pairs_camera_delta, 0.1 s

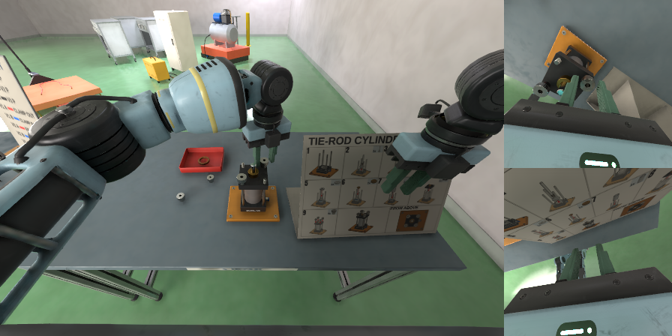R 311 41 359, -1 70 71, 100 7 -6, 30. L 36 -24 484, 0 71 71, 93 -27 26, 35. Base. Head 0 45. Camera 503, 0 -71 -71

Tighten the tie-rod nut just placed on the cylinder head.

R: position x=+0 y=+0 z=+0 rotation rx=+0.1 ry=+0.0 rz=+0.1 | L: position x=+0 y=+0 z=+0 rotation rx=+0.0 ry=-20.4 rz=-20.3 | base forward=+0 left=+0 turn_left=+0.0
